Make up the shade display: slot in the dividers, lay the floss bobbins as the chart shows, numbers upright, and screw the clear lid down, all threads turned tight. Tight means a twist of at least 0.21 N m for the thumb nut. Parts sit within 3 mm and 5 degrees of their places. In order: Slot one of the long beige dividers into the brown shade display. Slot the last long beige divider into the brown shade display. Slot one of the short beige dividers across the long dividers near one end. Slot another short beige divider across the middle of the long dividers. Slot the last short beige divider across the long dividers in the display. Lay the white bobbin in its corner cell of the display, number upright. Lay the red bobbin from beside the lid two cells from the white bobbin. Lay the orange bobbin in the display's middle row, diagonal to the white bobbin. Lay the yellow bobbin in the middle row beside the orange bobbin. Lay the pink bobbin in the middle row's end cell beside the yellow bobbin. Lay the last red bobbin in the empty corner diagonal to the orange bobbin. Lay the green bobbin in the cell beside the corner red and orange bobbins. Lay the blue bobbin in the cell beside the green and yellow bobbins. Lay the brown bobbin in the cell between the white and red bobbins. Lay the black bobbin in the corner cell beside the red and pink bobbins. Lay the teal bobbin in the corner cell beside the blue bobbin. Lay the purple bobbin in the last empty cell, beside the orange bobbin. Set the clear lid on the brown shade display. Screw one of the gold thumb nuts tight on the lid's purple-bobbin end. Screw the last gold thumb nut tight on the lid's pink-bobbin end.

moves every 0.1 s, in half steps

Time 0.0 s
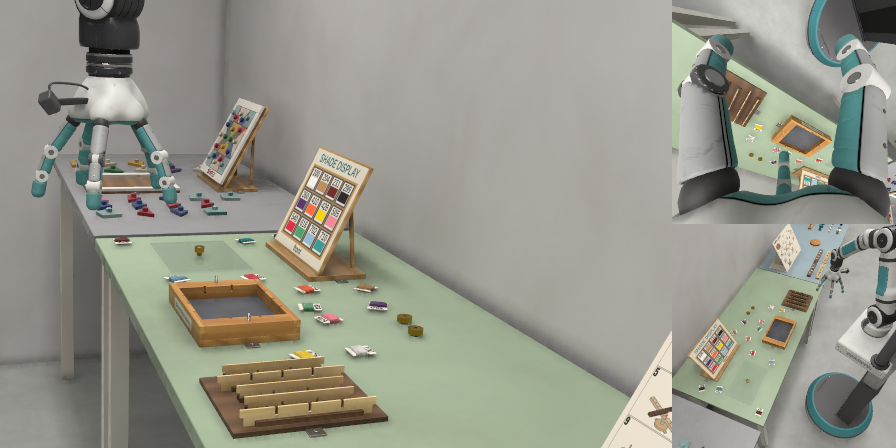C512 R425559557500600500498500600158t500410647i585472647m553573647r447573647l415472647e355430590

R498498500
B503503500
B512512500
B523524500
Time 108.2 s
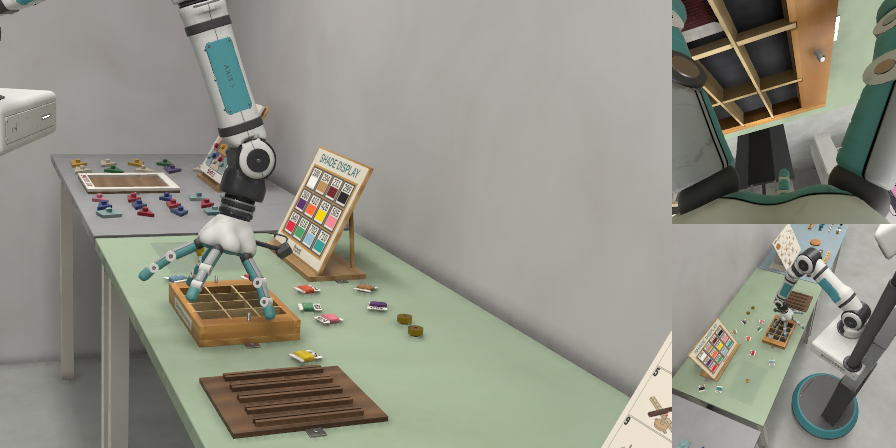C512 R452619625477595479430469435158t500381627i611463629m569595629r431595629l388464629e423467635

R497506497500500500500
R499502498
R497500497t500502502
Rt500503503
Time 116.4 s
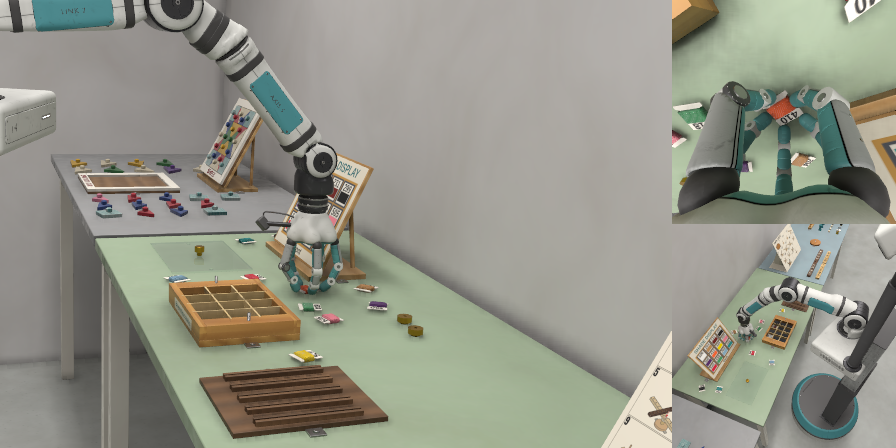C512 R494629696500600500583500556041t500471646i524493648m517523647r484523647l477493648e426495665

Rt500507499i494502497m495493497r504494498l506502497
Rt500508498i492502495m494491496r506492496l508502495
hold
hold
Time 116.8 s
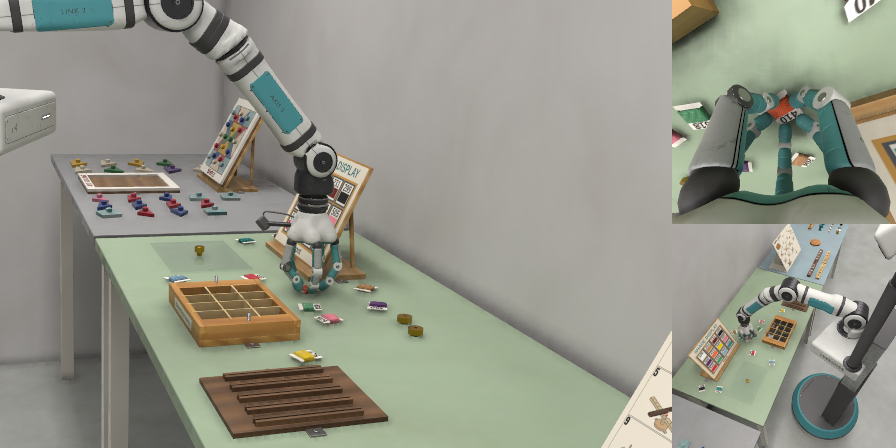C512 R494629696500600500583500556032t500477646i523493646m513521646r487521646l478492646e426495665

Ri493502497r502494498l507503497
Rm500494498r500494498
R499496498
R497476497m502493498r499494498
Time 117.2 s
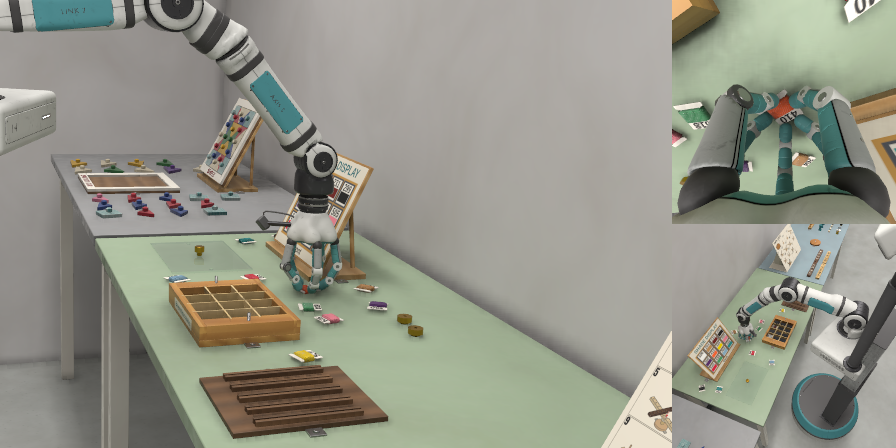C512 R493628695500600500583500556031t500476646i523493646m512520645r488520645l478492646e426495665

R494448492500502500500
R473428468500506500500r498494498
R450426438500510500500m502494498
R431450412500512500500r498493498
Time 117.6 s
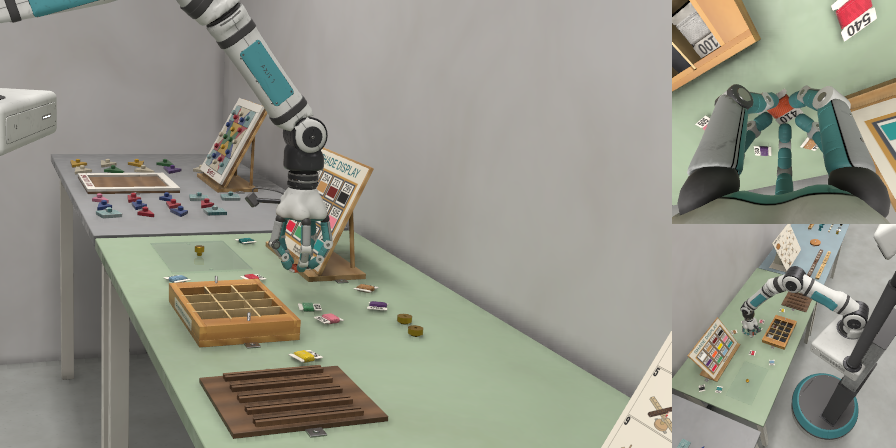C512 R487614687500600500586500551032t500476646i523492646m513520646r487520645l478492646e423480661

R422478400500514500500
R417494394500516500500
R415498394500518500500
R415500396500516502500
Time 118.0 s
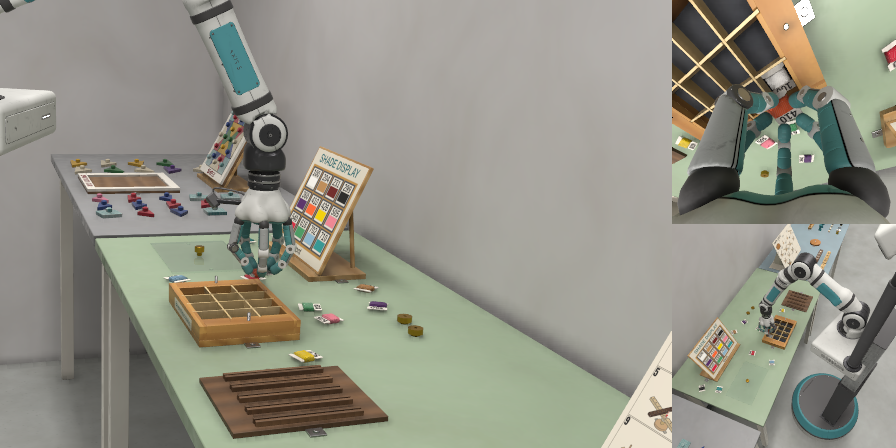C512 R469614665501600500591499540033t500476646i523492646m514520646r486520646l478492646e418464651

R421504404500512502500
R444516428500508502500
R466524456
R484518482498502500500
